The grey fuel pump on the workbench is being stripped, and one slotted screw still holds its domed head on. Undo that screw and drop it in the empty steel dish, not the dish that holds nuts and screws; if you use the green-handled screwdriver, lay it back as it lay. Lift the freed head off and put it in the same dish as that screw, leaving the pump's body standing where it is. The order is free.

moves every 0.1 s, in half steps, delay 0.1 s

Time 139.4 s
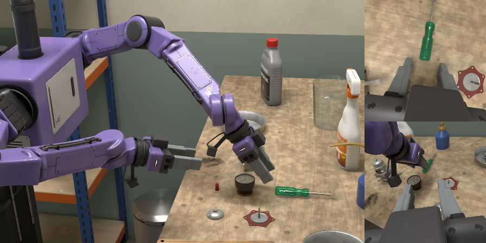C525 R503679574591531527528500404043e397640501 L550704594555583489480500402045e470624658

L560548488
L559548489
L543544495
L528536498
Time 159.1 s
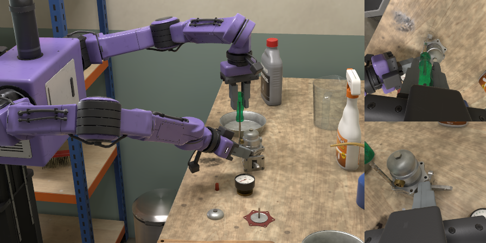C525 R538704624573553542550499414000e452636543 L534674637501600499596500527023e483638702

L502506510501492503500e498506508
L504506504501450503500e500494500
L505506498501402503500
L506504496504366502500e495464493
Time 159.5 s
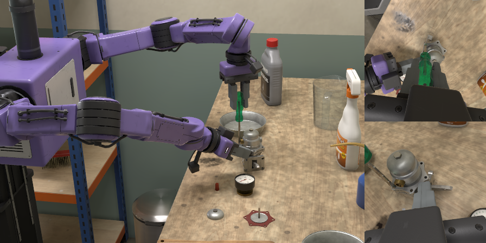C525 R538704624573553542550499414000e452636543 L533674638500600498594500534023e483639703

L504504497502354501500
L504504500502350501500
L504504500500350500500e492464498
L505504503500350500500
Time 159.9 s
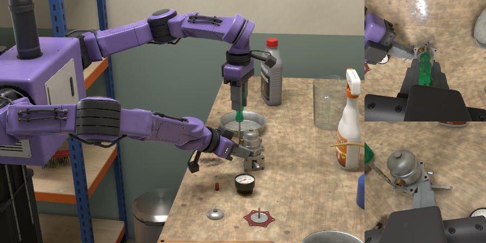C525 R538704624573553542550499414000e452636543 L533674638501600500539500592023e482632703

L504504502500350500500
L504504502499350502500e487458495
R502516501 L504504502501350503500
L504504500501350503500e489466486
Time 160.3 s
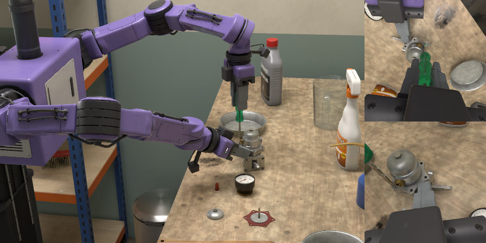C525 R538704624573553542550499414000e452636543 L533674638501600499452501588023e480625702

L503504499502350501500
L502504501502350501500
L502504501500350500500e484462483
L502504501499350502500
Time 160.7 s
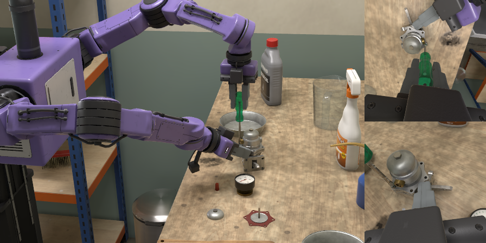C525 R538704624573553542550499414000e452636543 L533674638501600500401501516023e477618700

L503504499499350502500e484466478
L503504499501350503500
L503504499501350503500e482468473
L503504499501350503500
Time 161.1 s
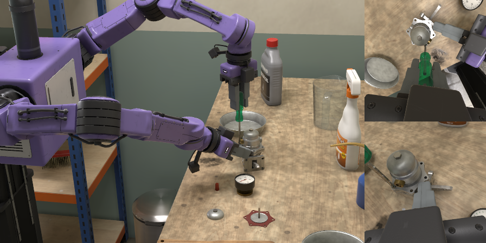C525 R538704624573553542550499414000e452636543 L533674638501600500426500433023e474612697

L503504499499350502500
L503504499500350500500e480470468
L503504499500350500500
L504504497499352502500
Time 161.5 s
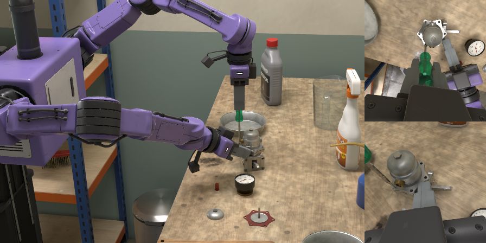C525 R538704624573553542550499414000e452636543 L533674638500600500507500400023e470606692

L504504497499352502500e480478461
L504504497499350502500
L504504497500350500500
L504504497500350500500e479486458
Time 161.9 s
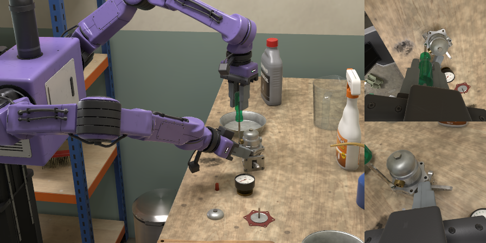C525 R538704624573553542550499414000e452636543 L533674638500600500582500443023e467602685

L505504498500358500500
L505504498499400502500
hold
L504504500500484500500
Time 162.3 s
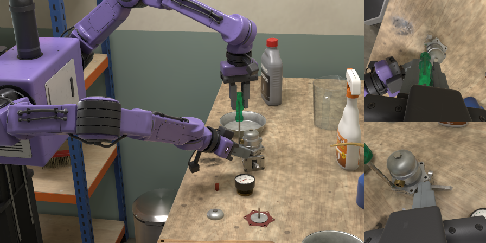C525 R538704624573553542550499414000e452636543 L533674638500600500598500522023e463600678

L503504499500498500500
hold
L504502500
L504496500
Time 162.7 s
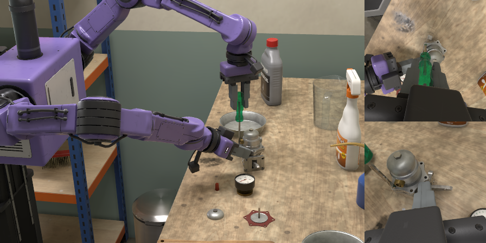C525 R538704624573553542550499414000e452636543 L533674638500600500596500529023e463600678

L504492500500510500500
L503490499500550500500
L503494499500598500500
L502500501499634502500e522512540
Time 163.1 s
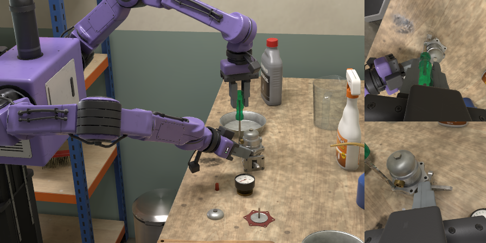C525 R538704624573553542550499414000e452636543 L533673638500600500599500513023e463599678

L504502502499646502500
L504502502499650502500e527520545
L503502499500650500500
L503502499500650500500e524526541
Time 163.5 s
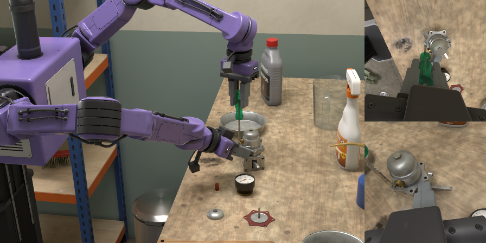C525 R538704624573553542550499414000e452636543 L533673638500600500574500433023e467602685

L503502499500648500500
L504504502500648500500
L504502502500650500500e521532533
L504502502500650500500
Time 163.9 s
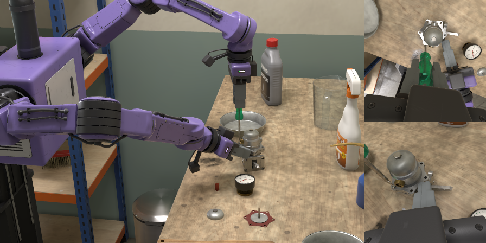C525 R538704624573553542550499414000e452636543 L533673638500600500494500400023e471606691

L504502500500650500500
L504502500500650500500e523538525
L504502500500650500500
L504502500500650500500
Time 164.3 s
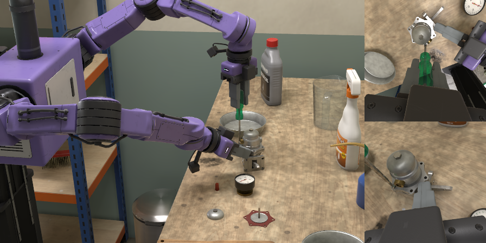C525 R538704624573553542550499414000e452636543 L533673638500600500418500443023e474612696

L504502500500648500500e519538516
L503502499500648500500
L503504499500650500500
L505504498500650500500e514540512
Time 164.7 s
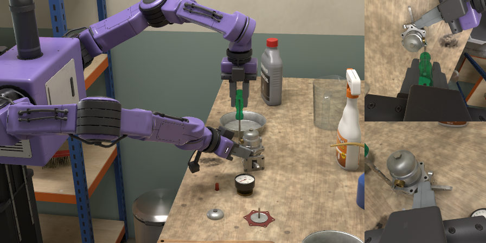C525 R538704624573553542550499414000e452636543 L533673638500600500404500528023e477618700

L505504498500650500500
L505502498500650500500e514544507
L503502499500650500500
L503502499500650500500e514544503
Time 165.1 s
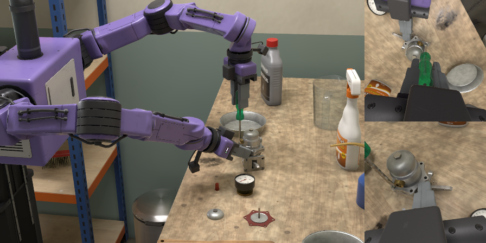C525 R538704624573553542550499414000e452636543 L534673637500600500463500593023e480625701

L503502499500650500500
L503504499500650500500
L503504499500650500500e510540498
L501502498500650500500
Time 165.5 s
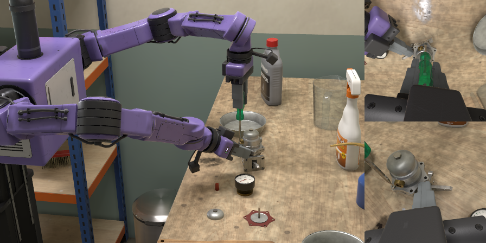C525 R538704624573553542550499414000e452636543 L534673637500600500549500587023e482632702

L503502499500642500500
L503502499500600500500e504526496
hold
hold
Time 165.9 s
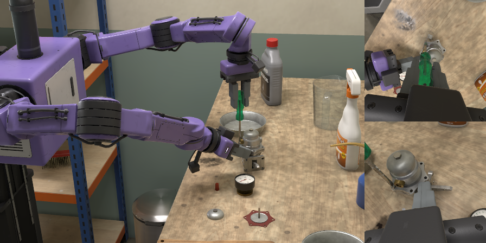C525 R538704624573553542550499414000e452636543 L534673637500600500595500530023e483638701

hold
hold
L503508499
L503512499500502500500
L503512504
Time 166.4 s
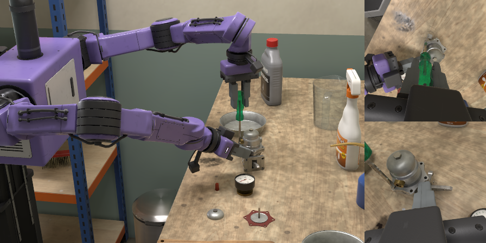C525 R538704624573553542550499414000e452636543 L533673637500600500596500527023e483639701

L501506507
L502506510
L502506510501492503500
L504506504501450503500
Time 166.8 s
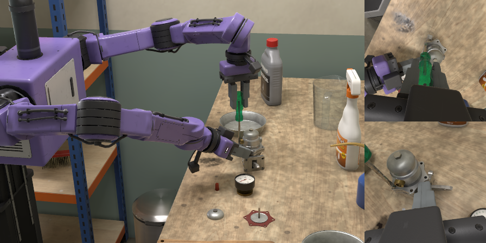C525 R538704624573553542550499414000e452636543 L533674638501600499596499526023e483640703

L505504498501402503500e497476496
L506504496504366502500
L505504498502352501500e496464494
L504504500502350501500
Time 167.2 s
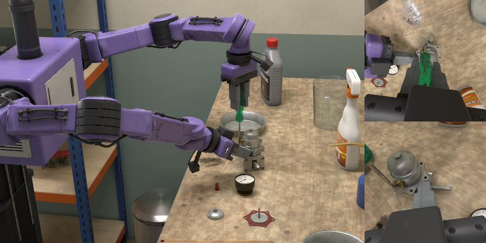C525 R538704624573553542550499414000e452636543 L533674638500600500567500574023e483636703

L505504503500350500500
L504504502500350500500e492464498
L504504502500350500500
L504504502502350501500
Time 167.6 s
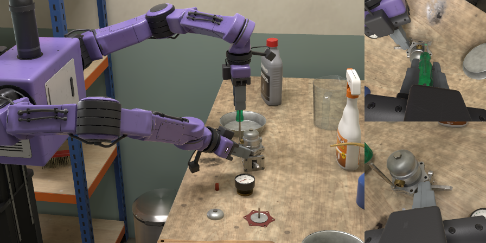C525 R538704624573553542550499414000e452636543 L533674638501600499484501599023e481629703

L504504502501350503500e488460489
L504504502501350503500
L502504501502350501500e485464490
L502504501502350501500
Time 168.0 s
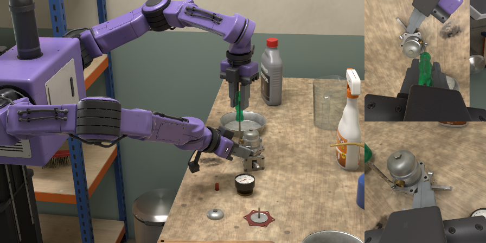C525 R538704624573553542550499414000e452636543 L533674638500600500413501548023e479622702

L502504501502350501500
L503504499499350502500e485464481
L503504499499350502500
L503504499501350503500
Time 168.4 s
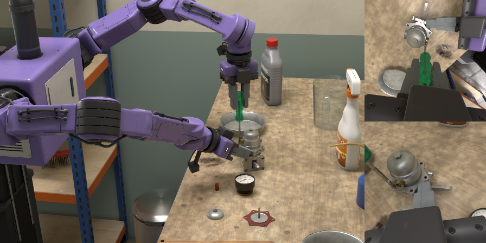C525 R538704624573553542550499414000e452636543 L533674638501600500408501461023e476615699

L503504499499350502500e483468476
L503504499502350501500
L503504499500350500500
L503504499499350502500e480470468
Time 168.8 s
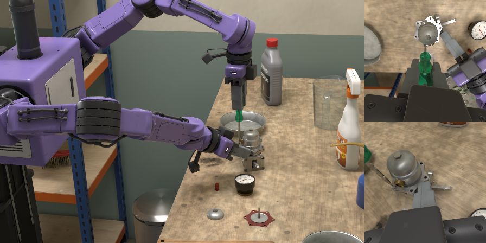C525 R538704624573553542550499414000e452636543 L533674638500600500473500404023e473610695

L503504499499350502500
L504504497499350502500
L504504497502350501500e480478461
L504504497502350501500
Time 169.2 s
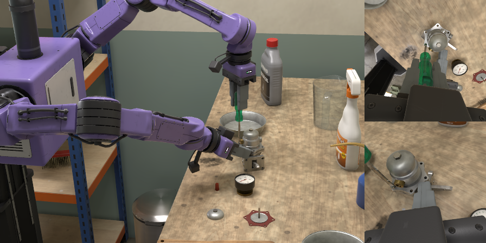C525 R538704624573553542550499414000e452636543 L533674638500600500559500419023e469604689

L505504498500352500500
L504504500499352502500
L504504500500358500500e480488461
L504504500500400500500
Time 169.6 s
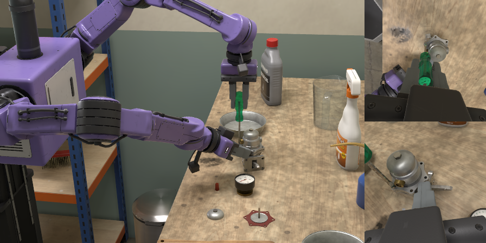C525 R538704624573553542550499414000e452636543 L533674638500600499600500495023e465601682

L503504499500448500500
hold
hold
hold
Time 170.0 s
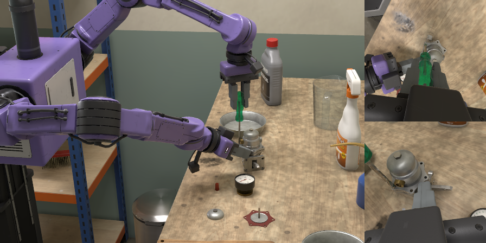C525 R538704624573553542550499414000e452636543 L533674638500600499596500529023e463600679

L504498500
L504492500500510500500
L503490499500550500500
L503494499500598500500
L502500501502634501500
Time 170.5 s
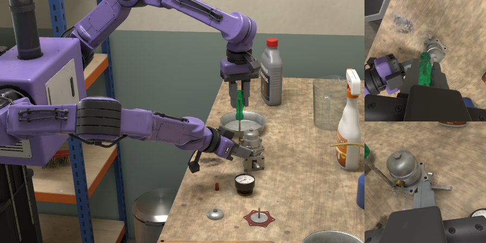C525 R538704624573553542550499414000e452636543 L533673638501600499599500513023e463599679

L504502500502646501500e526520542
L504502500499648502500
L504502500499650502500
L504502502499650502500
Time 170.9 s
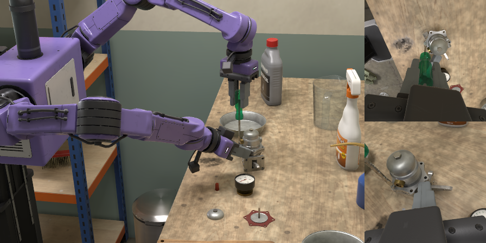C525 R538704624573553542550499414000e452636543 L533673638500600500575500433023e467602686

L502502501500650500500e521528538
L502502501500650500500
L502502501500650500500
L504502500500650500500e523534530
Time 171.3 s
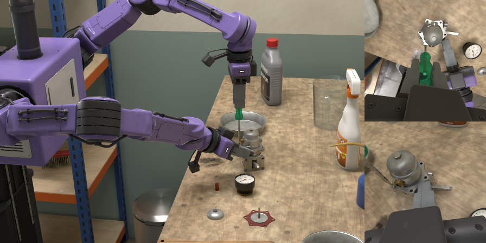C525 R538704624573553542550499414000e452636543 L533673638500600500494500400023e471607692

L504502500500648500500
L504502500500648500500
L504502500500650500500e520538523
L504502500500650500500
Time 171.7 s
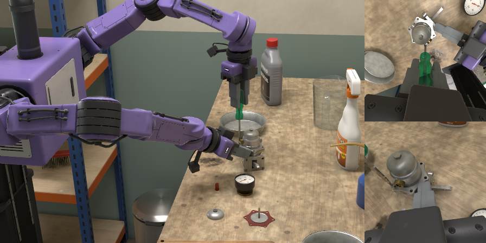C525 R538704624573553542550499414000e452636543 L533672638500600500418500442023e474612697

L504504500500650500500
L504502500500650500500e517540515
L503502499500650500500
L504502500500650500500
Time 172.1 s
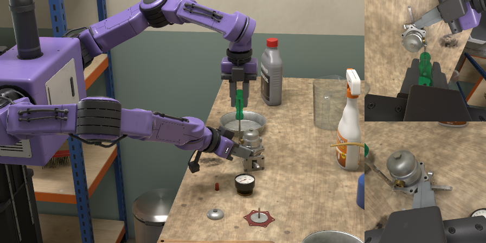C525 R538704624573553542550499414000e452636543 L533673638500600500404500529023e478619700

L504502500500650500500e514540507
L505502498500650500500
L504504497500650500500
L504504497500648500500e512542504
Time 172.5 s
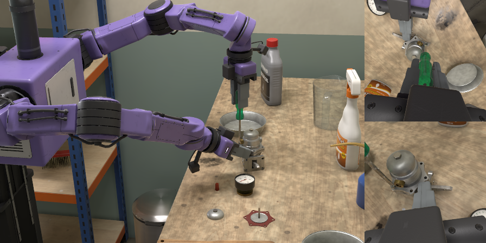C525 R538704624573553542550499414000e452636543 L534673638500600500463500593023e480626701

L503504499500650500500
L503502499500650500500
L503502499500650500500e510542498
L503502499500650500500
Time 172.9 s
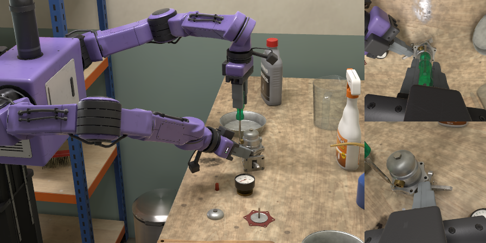C525 R538704624573553542550499414000e452636543 L534673637500600500549500587023e482632702

L503504499500642500500
L503502499500600500500
L503502499
hold
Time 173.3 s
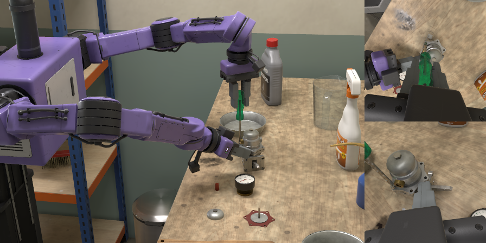C525 R538704624573553542550499414000e452636543 L534673637500600500595500530023e483638701

hold
L503502499500502500500
hold
hold
L504506502e504510497
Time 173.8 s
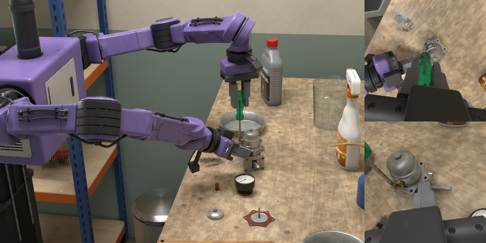C525 R538704624573553542550499414000e452636543 L534673637501600500596500526023e483639701

L504512502
L503512504
L501508507
L502506510
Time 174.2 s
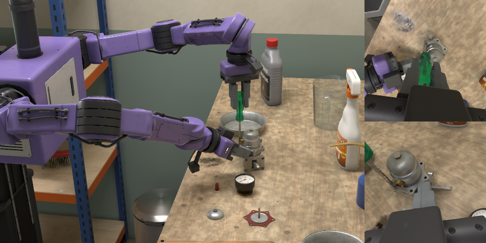C525 R538704624573553542550499414000e452636543 L533673637501600499596500526023e484640701

L502508510501492503500
L504508504501450503500
L505504498501402503500
L506504496504366502500e494462495
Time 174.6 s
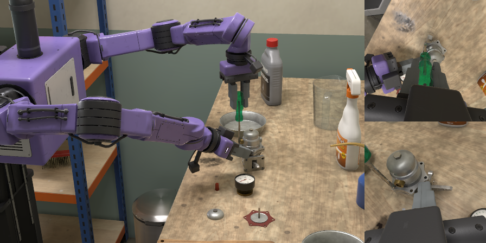C525 R538704624573553542550499414000e452636543 L533674638500600498594500534023e483640703

L505504498502352501500
L504504500502350501500e492464498
L504504500500350500500
L504504502500350500500
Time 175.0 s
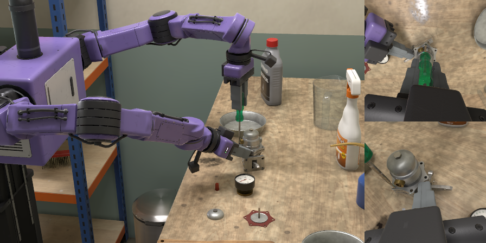C525 R538704624573553542550499414000e452636543 L533674638501600500539500592023e482633703

L504504502500350500500e491460496
L504504502501350503500
L504504500501350503500e489466490
L504504500501350503500
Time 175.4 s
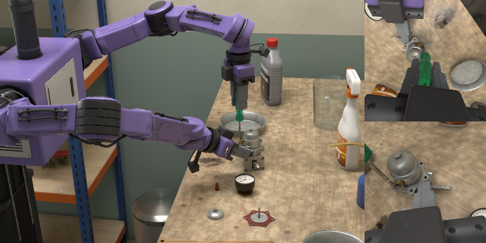C525 R538704624573553542550499414000e452636543 L533674638501600500452501588023e480626703

L502504501502350501500e488464489
L502504501500350500500
L502504501500350500500
L503504499499350502500e485464481
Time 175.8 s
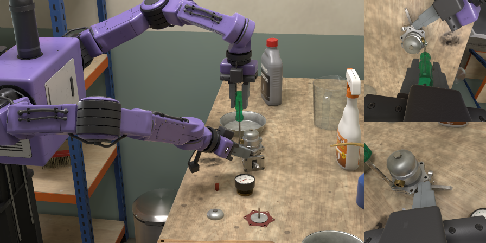C525 R538704624573553542550499414000e452636543 L533674638501600500401501516023e478620701

L503504499501350503500
L503504499501350503500
L503504499499350502500e481466475
L503504499500350500500
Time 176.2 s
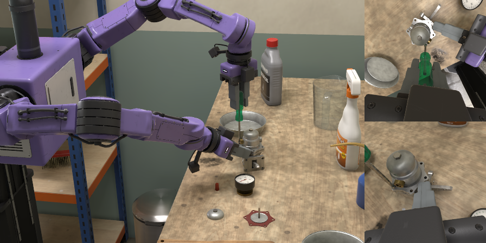C525 R538704625573553542550499414000e452636543 L533674638500600500426500433023e475613697

L503504499500352500500e482472473
L503504499501352503500
L503504499499350502500
L503504499499350502500e480472463
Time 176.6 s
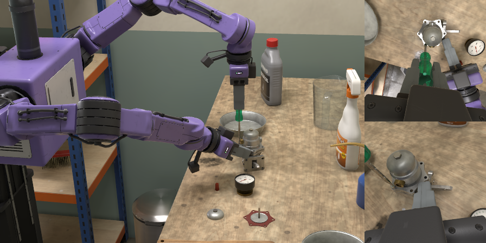C525 R538704624573553542550499414000e452636543 L533674638500600500506500400023e471607693

L504504497500350500500
L505504498502350501500
L505504498501350503500e480484459
L504504500500350500500
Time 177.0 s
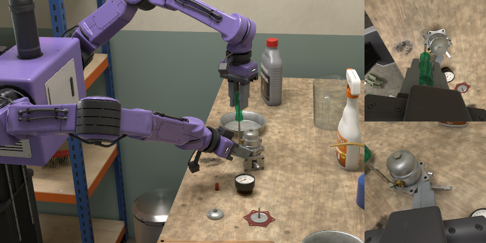C525 R538704625573553542550499414000e452636543 L533674638500600500582500443023e467602686

L504504500500358500500
L504504500500400500500
hold
hold
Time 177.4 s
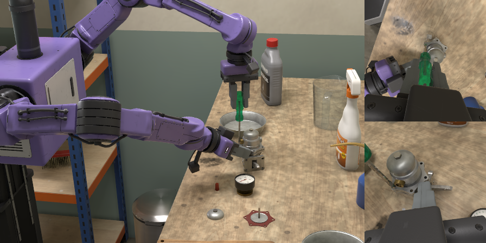C525 R538704624573553542550499414000e452636543 L533674638500600499598500522023e463600679

L503504499500498500500
hold
hold
L504498500
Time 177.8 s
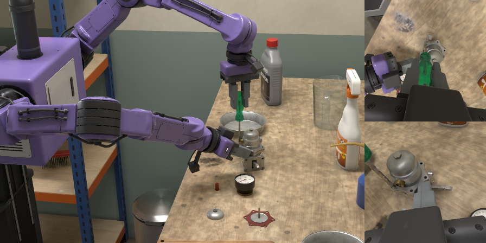C525 R538704624573553542550499414000e452636543 L533674638500600499596500529023e463599679

L504492500500510500500
L504490500500552500500
L503494499500598500500
L502500501502634501500
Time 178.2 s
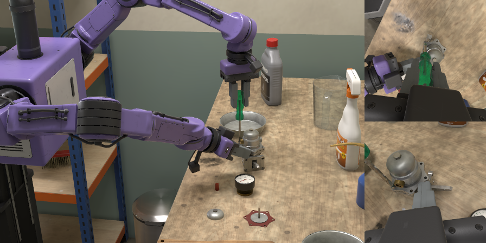C525 R538704625573553542550499414000e452636543 L533673638500600499598500521023e463599679

L502502501502646501500
L504502500499648502500e526522542
L504502500499650502500
L504502500499650502500
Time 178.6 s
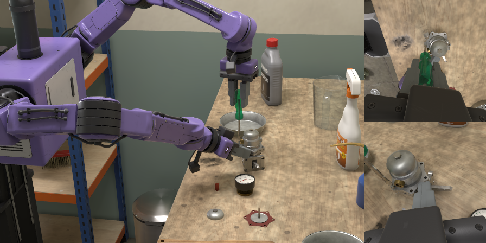C525 R538704624573553542550499414000e452636543 L533672638500600500581500442023e466601685

L504502502500650500500e523528539
L502502501500648500500
L503502499500648500500
L503502499500650500500e523534530
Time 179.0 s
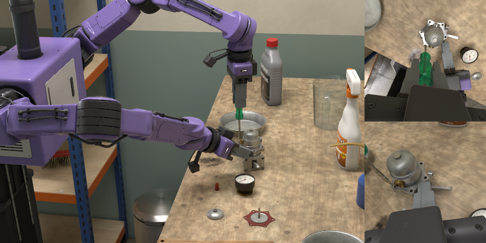C525 R538704624573553542550499414000e452636543 L533672638500600500505500400023e471606692

L504502500500650500500
L504502500500650500500
L504502500500650500500e521538522
L504502500500650500500
